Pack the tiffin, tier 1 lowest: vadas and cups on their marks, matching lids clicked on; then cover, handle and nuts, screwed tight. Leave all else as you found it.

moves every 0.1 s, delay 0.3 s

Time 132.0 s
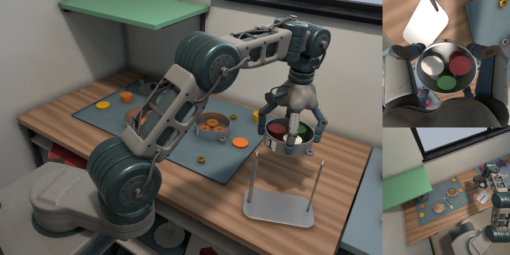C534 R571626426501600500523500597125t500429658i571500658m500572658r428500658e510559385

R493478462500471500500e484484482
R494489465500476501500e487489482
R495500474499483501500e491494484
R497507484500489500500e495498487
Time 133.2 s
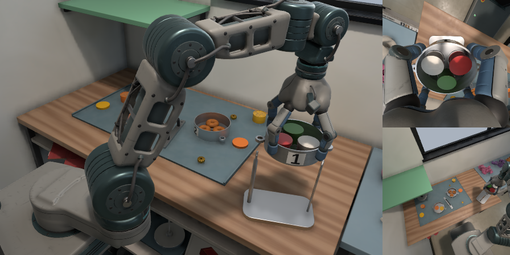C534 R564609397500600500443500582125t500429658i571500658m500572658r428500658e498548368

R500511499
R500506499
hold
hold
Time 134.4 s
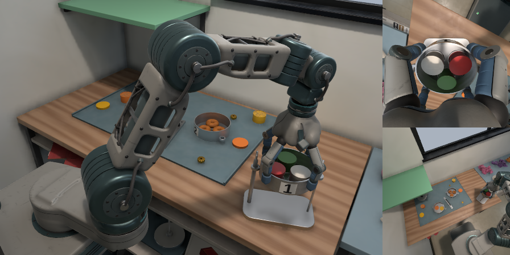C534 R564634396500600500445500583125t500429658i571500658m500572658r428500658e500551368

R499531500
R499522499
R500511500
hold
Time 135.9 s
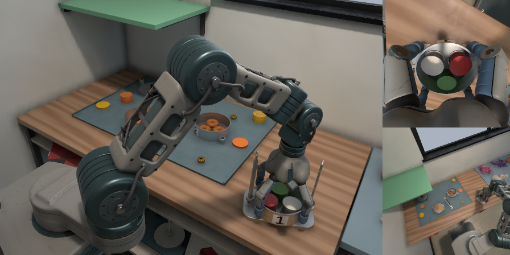C534 R564658396500600500445500583134t500424658i576500658m500577658r423500658e507557370

R499478500
R498466501
R495460502501499501500
R487460505501499502500
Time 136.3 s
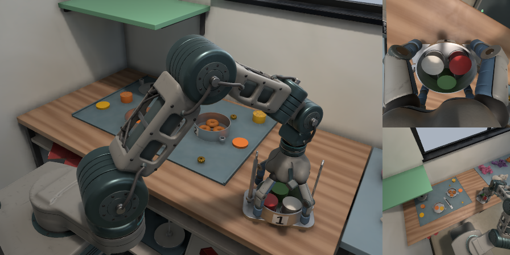C534 R564657396500600500445500583142t500419658i581500658m500580658r419500658e507557370

R479464509501499502500
R474472516501500501500
R474481522501502501500
R477490531500505501500
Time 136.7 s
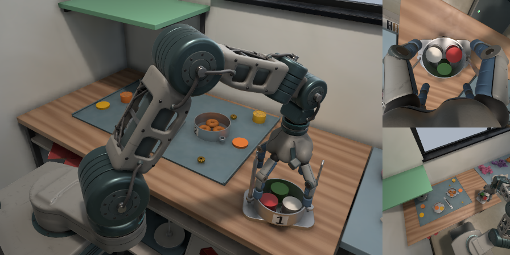C534 R562641397499600501444499583142t500419658i581500658m500580657r419500658e500551368

R481497539499507501500
R484502546499509501500
R486505550499510501500
R485507550499512500500e505507529
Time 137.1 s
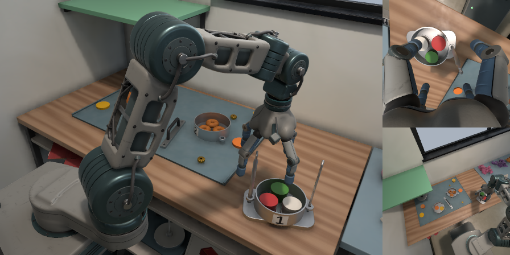C534 R551632407499600502447497585142t500419658i581500658m500580657r419500658e493547369

R483508550499515500500
R481508549500517500500
R481509549500517499500
R481509548500518499500
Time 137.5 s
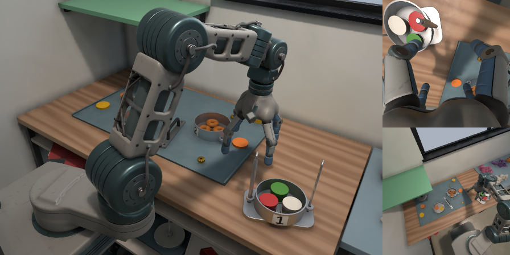C534 R546633425498600501458499591142t500419658i581500658m500580657r419500658e495549381

R480509548500518500500
R480509548500518500500
R481509549501518499500
R481509548501518499500
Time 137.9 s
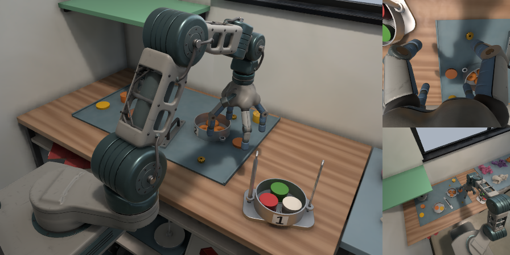C534 R538637449499600500486500599142t500419658i581500658m500580657r419500658e496551395

R481510547500517500500
R482512545500516500500e497516535
R484514539500514499500e496516531
R488516527501510499500
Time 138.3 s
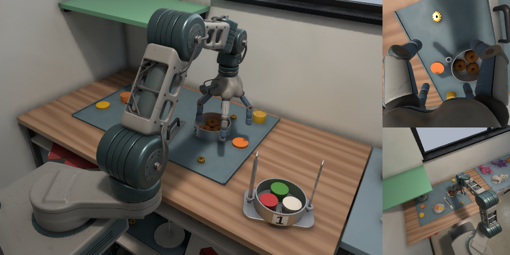C534 R530641470500600500513500599142t500419658i581500658m500580657r419500658e495555411

R494518516501506500500
R498512507501503500500
hold
hold
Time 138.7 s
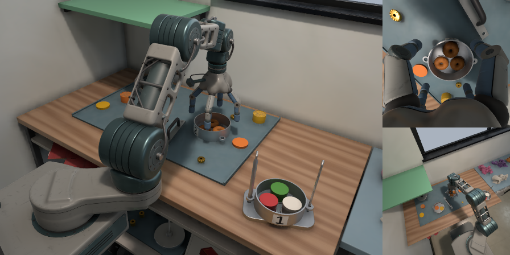C534 R524647487500600499533501595142t500419658i581500658m500580657r419500658e495562425

hold
R500510500t500496499i504500499m500504500r496500499
R500519500
R500522500t500497500
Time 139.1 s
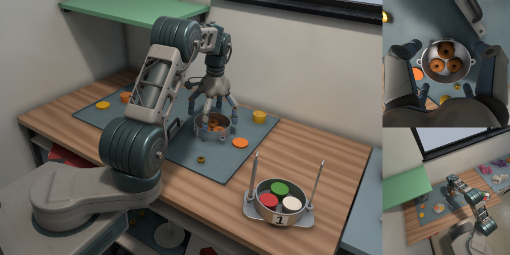C534 R524650489500600500535500594142t500419658i581500658m500580657r419500658e495563427

R500518500r498500500
R500510500i501500500
hold
hold
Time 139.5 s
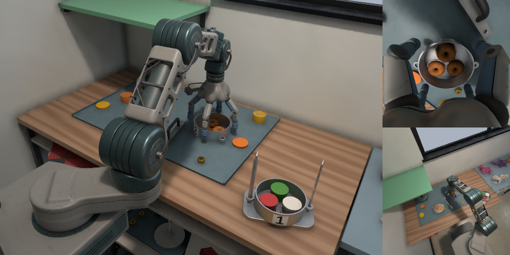C534 R524657489500600500535500594150t500415657i584500657m500584657r416500657e496565428

Rt500506500i493500500m500493500r506500500
Rt500512500i487500500m500487500r512500500
Rt500512500i488500500m500487500r512500500
R500500500t500504500i499500500m500499500r502500500
Rt500505500i491500501m500491501r509500501
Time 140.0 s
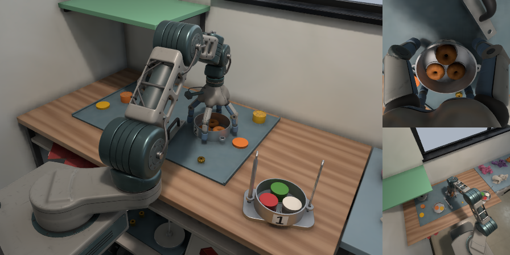C534 R524659489500600500535500594147t500417658i583500657m500583657r416500657e496566429

Rt500513501i478500501m500477501r522500501
Rt500522500i465500498m500464498r535500499
Rt500522500i466500498m500465498r535500498
Ri466500498m500465498
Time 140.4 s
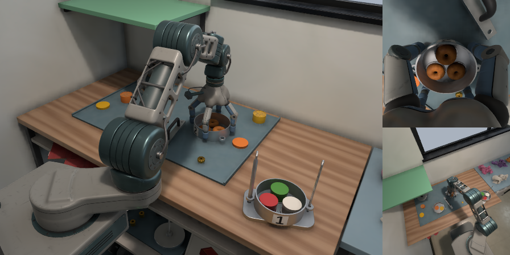C534 R524659489500600500535500594129t500426658i574500658m500574657r426500658e496566429

hold
R500498500
R500491499
R501481498500502500500
R506472490500508500500
R511468480500515500500
R517469469500522500500
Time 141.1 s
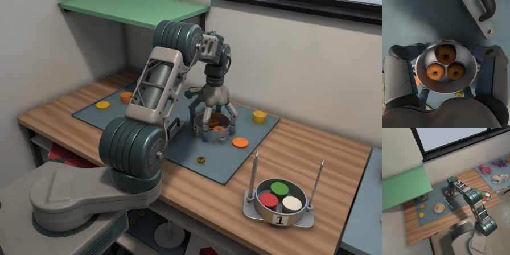C534 R524658489500600500535500594125t500428658i571500658m500572658r428500658e496565428

R520471462499527500500
R522472459499529501500
R523472458499530501500e505488467
R523473458499530500500e503490468
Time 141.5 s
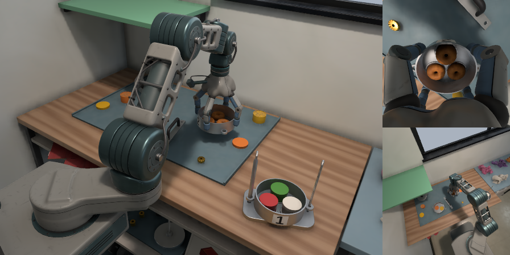C534 R527647483500600500549500587125t500428658i571500658m500572658r428500658e495559420

R522474458499530500500
R522474459499530500500
R523473459499530500500
R523474458499530500500
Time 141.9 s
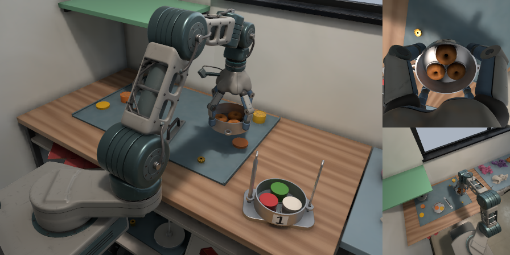C534 R537634462500600499585501553125t500428658i571500658m500572658r428500658e496553406

R522474458499530500500
R522474459499530500500
R522474459499530500500
R522475458499530499500
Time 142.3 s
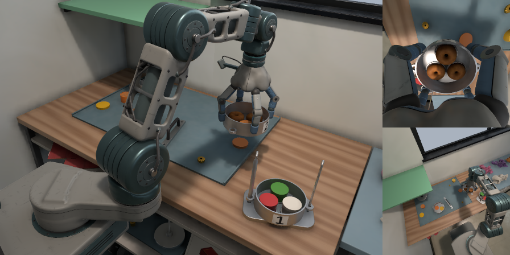C534 R546623444499600499599501510125t500428658i571500658m500572658r428500658e496549394

R522478456499530499500
R520481454500530499500
R518486453500530499500e501500478
R514493455501528499500e502500475
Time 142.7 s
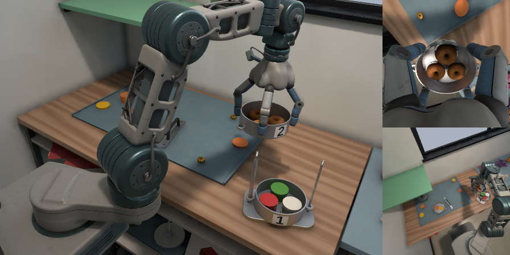C534 R555612426499600498594501466125t500428658i571500658m500572658r428500658e496547386

R512499460501524499500e501500476
R508506471500518500500e501500482
R505510483500511500500e501500489
R502508493
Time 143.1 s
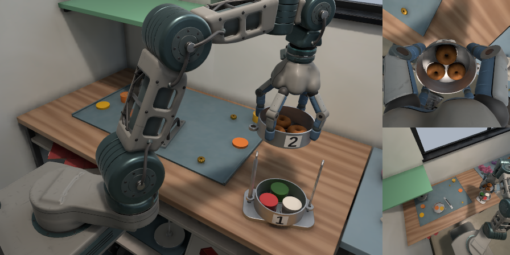C534 R561606408499600499573500432125t500428658i571500658m500572658r428500658e497546377

R501503497500501499500
hold
R500499500500500500500
hold
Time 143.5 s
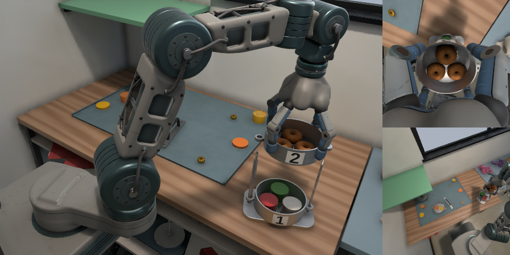C534 R564609397500600500556500417125t500428658i571500658m500572658r428500658e497546372

hold
R499506501
R499513501
R500517501
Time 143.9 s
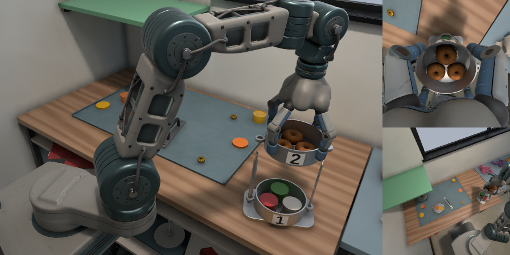C534 R564609397500600500555500417125t500428658i571500658m500572658r428500658e497546372

R500517500
R499515500
R499512500
hold
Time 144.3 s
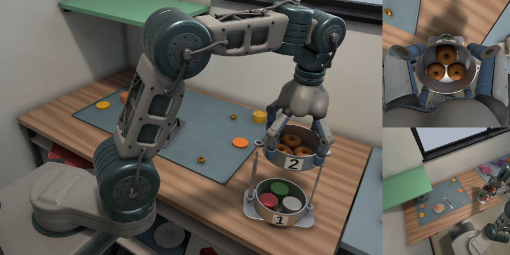C534 R564613397500600500555500417125t500428658i571500658m500572658r428500658e497546372

R500501500
hold
hold
R500512500
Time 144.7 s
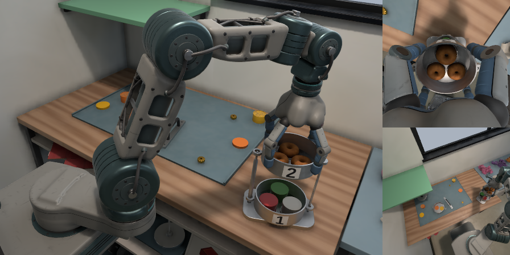C534 R564619397500600500555500417125t500428658i571500658m500572658r428500658e497547371

R500525500
R500535500i466499498r534499498
R499539500
R499540500
R500538500
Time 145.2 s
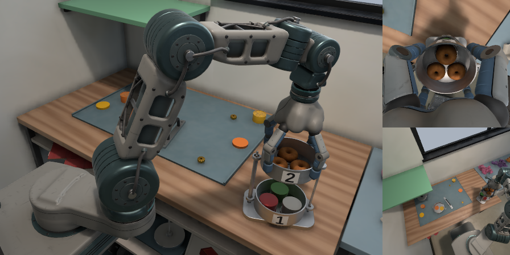C534 R564625397500600500555500417125t500428658i571500658m500572658r428500658e498547372

R500530500
R499521500
R499511500i466499498m499465498r534499498
Ri466499498m499465498r534499498
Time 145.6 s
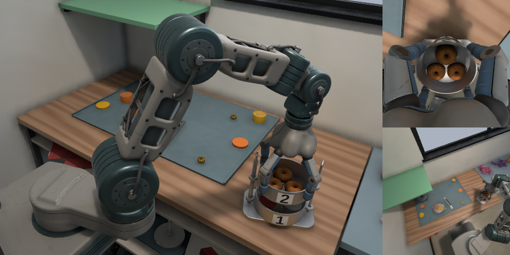C534 R564642397500600500555500417125t500428658i571500658m500572658r428500658e502549373

Ri466499498m499465498r534499498
Ri466499498m499465498r534499498
Rt500516501i474499500m499474500r525499500
Rt500505501i491500501m500491501r509500501
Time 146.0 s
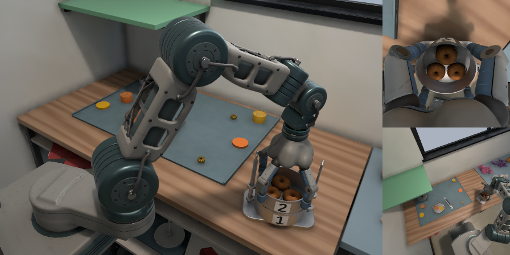C534 R564647397500600500555500417125t500428658i571500658m500572658r428500658e504550374

Rt500499500i501500500m500501500r499500500
Rt500497500i503500500m500503500r497500500
Rt500495500i505500500m500505500r495500500
R500501500t500492500i508500500m500508500r492500500
Rt500494500i506500500m500505500r495500500
Rt500497500
R500498500
R500488500
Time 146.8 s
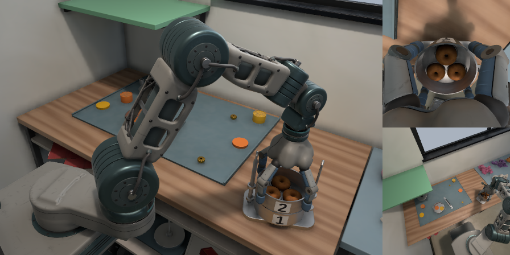C534 R564648397500600500555500417137t500422658i577500658m500578658r422500658e504551374

R499478501
R496473502500498500500e490495493
R490473505500494500500e487494493
R479476512501488500500e481492496
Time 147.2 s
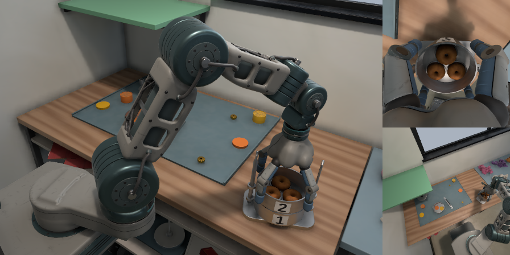C534 R564647397500600500555500417142t500419658i581500658m500580658r419500658e503550373

R469482522501482500500
R462488529501478499500
R459493532501476499500
R458498534500475499500
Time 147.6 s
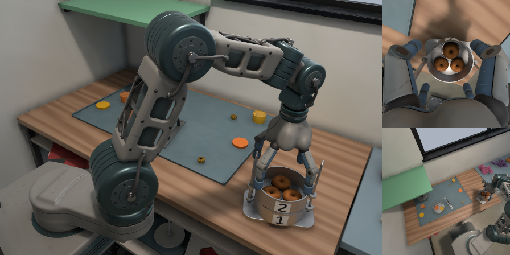C534 R560635400501600501563500422142t500419658i581500658m500580658r419500658e497547371

R459502536500476499500
R459504536501477499500
R459505536501477498500
R459505536501477498500
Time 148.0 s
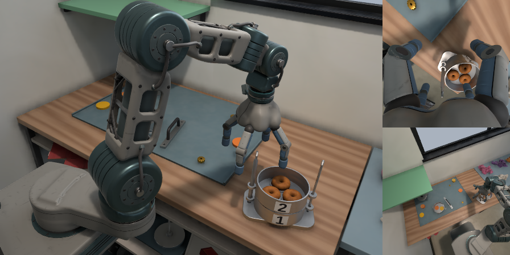C534 R543631414503600502586499449142t500419658i581500658m500580658r419500658e486543372

R459505536500476499500
R459505535500476499500
R459505535501477498500
R459505535501477498500
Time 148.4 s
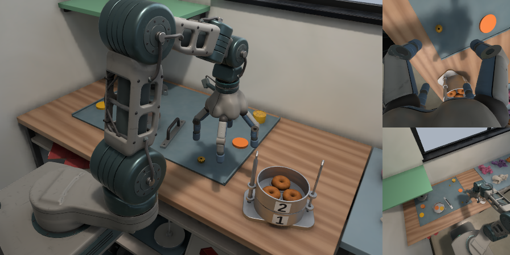C534 R526633430505600504598496481142t500419658i581500658m500580658r419500658e481542375

R458506535500476498500
R459507535500476498500
R458507535500477498500
R458507534500477498500
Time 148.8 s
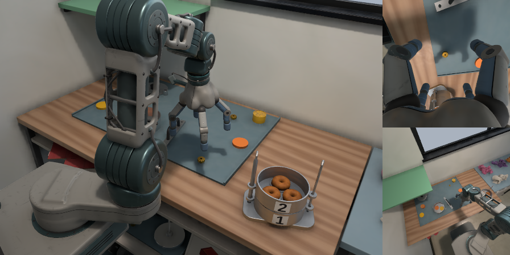C534 R509636446506600506598493516142t500419658i581500658m500580658r419500658e478542382

R459508534501476497500
R459509534501476497500e491506528
R458509534500476498500e490508530
R458510533500476498500
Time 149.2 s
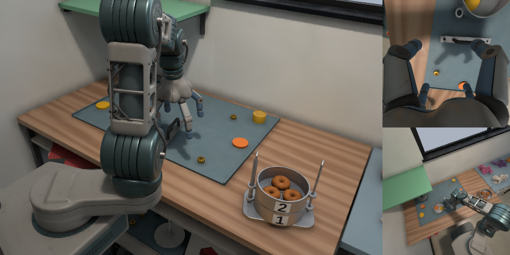C534 R492639462507599507587490549142t500419658i581500658m500580658r419500658e476543393

R459511533500477498500
R461512533499478498500
R466512533498479499500
R477513531496484502500
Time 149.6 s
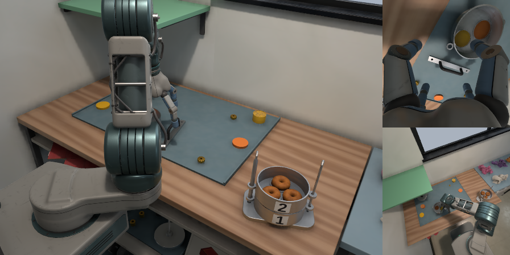C534 R475643477508599510563487576142t500419658i581500658m500580658r419500658e472545406

R488513525494489504500
R497508514495495503500
R500502505
hold
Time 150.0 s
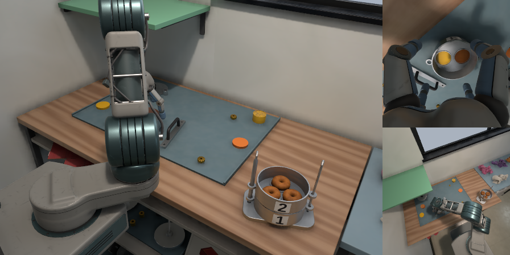C534 R461648491506599508538490592142t500419658i581500658m500580658r419500658e466550423

hold
R501503504498500502500t500496500i504500500m500504500r496500500
R502507507497499503500
R502513506497499502500
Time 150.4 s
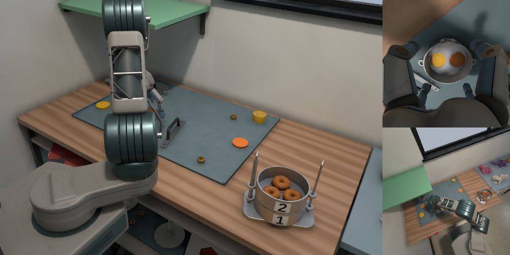C534 R460650495503600504533495594142t500419658i581500658m500580658r419500658e466553428

R501518502
R500520500
R501519500
R501512500
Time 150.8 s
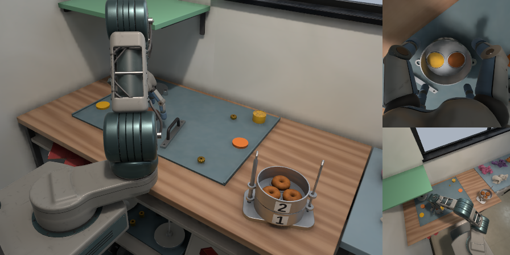C534 R461653497500600500533500594150t500415658i584500658m500584658r416500658e467555432

hold
hold
hold
Rt500511500i489500500m500489500r511500500
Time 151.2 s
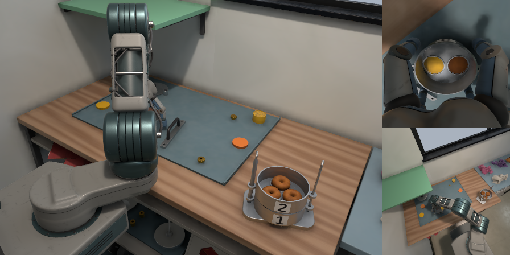C534 R461660497500600500533500594151t500415658i585500658m500584658r415500658e466557436

hold
Rt500511500i489500500m500489500r510500500
Rt500501500i499500500m500498500r501500500
Rt500508501i488500501m500487501r512500501
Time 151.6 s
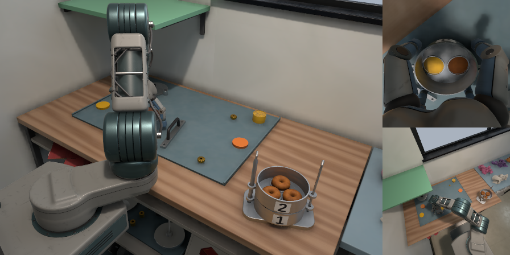C534 R461660497500600500533500594139t500421658i579500658m500579658r421500658e466557436

Rt500517501i475500501m500474501r526500501
Rt500523500i466500499m500466499r534500499
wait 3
R500496499
R500489499501500500500
R502482496503502499500
